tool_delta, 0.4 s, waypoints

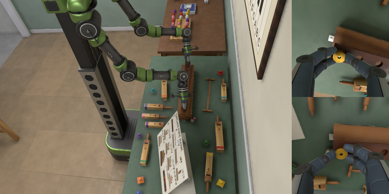R 67 1358 1041, 0 100 0, 0 0 100, 13, tips 0 -16 143, 12 14 145, -12 14 146. L 140 1358 1491, 0 100 1, 4 1 -100, 14, tips 0 16 144, 12 -15 146, -12 -15 145. Base. Camera 1481, -11 76 64, 99 14 0

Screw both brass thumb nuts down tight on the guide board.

R501500500501501608487t500527486i500479491m500477489 L500500500499499608487t500473486i500523490m500521491 B500500500
